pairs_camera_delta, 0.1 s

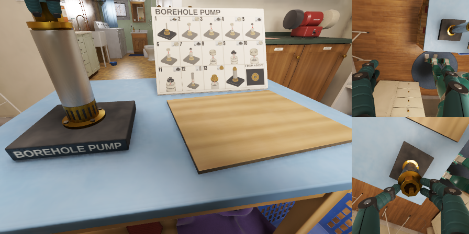R -203 -171 228, -1 86 51, 61 41 -68, 40, tips 0 -29 146, 12 28 147, -12 28 146. L -536 -287 -77, 0 86 52, 99 -7 11, 126, tips 0 75 145, 12 -74 147, -12 -74 147. Base. Head -8 31. Camera 207, 0 -86 -52

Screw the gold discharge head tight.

R: position x=+0 y=+0 z=+0 rotation rx=+0.0 ry=-5.5 rz=-3.4 grip=-10 thumb thumb_x=+0 thumb_y=+4 thumb_z=+0 index index_x=+0 index_y=-5 index_z=+0 middle middle_x=+0 middle_y=-4 middle_z=+0 | L: position x=+0 y=+0 z=+0 | base forward=+0 left=+0 turn_left=+0.0
